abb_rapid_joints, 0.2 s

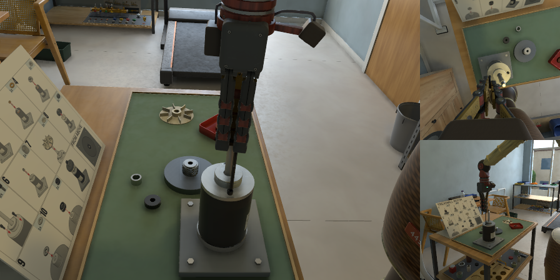R joints 6 11 27 86 0 55 17, 613 -64 267, 0 0 -100, -40 -92 0, 4. Torso joints 248. Base. Camera 790 340 568, -27 -77 -57, -95 29 6
MoveAbsJ [6.4,11.4,27.0,86.1,-0.1,55.2,17.1], vmax, fine, tool0;
g_MoveTo 3.8;
Set_torso [248.1];
Set_base [0.0,0.0,0.0];

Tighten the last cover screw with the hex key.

MoveAbsJ [5.9,11.4,27.0,86.0,-0.1,55.2,-12.9], vmax, fine, tool0;
g_MoveTo 0.1;
Set_base [-0.2,0.0,0.0];
